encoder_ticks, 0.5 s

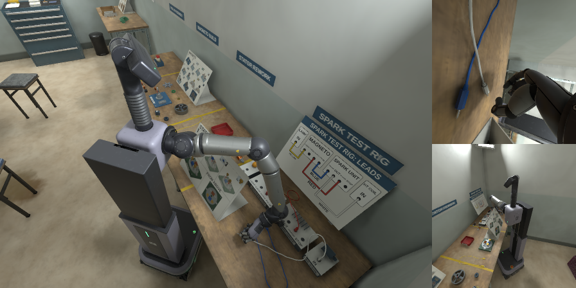R joints 143 74 -76 80 -11 -65 92, -64 -472 44, 11 62 -78, -98 19 2, 13, tips 14 21 91, 14 57 91, 5 37 62, -8 34 56. Torso joints 834. Base. Camera -432 -428 986, 66 19 -73, 30 -95 3
3672,2889,1186,2956,1919,1304,3091,13,14,21,91,14,57,91,5,37,62,-8,34,56,834,0,0,2048

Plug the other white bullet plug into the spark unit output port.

3673,2912,1192,2934,1919,1293,3083,13,14,21,91,14,58,92,5,37,62,-8,34,56,834,0,0,2048
